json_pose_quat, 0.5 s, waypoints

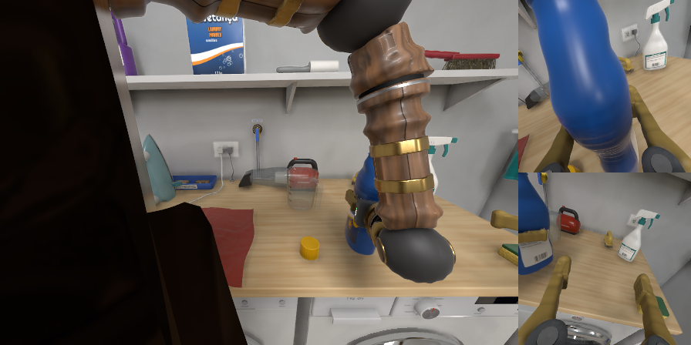R 662 33 190, 51 82 -24, 85 -53 0, 100. L 559 246 161, 77 61 -18, 61 -79 -3, 63. Camera 144 79 372, 50 79 -35, 84 -54 -2
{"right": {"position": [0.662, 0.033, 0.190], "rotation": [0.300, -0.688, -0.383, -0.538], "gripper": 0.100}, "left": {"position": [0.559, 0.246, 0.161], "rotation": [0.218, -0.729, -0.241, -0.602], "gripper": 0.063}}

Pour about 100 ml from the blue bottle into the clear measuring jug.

{"right": {"rotation": [0.299, -0.688, -0.383, -0.539]}, "left": {"position": [0.490, 0.363, 0.190], "rotation": [0.292, -0.744, -0.203, -0.566], "gripper": 0.053}}
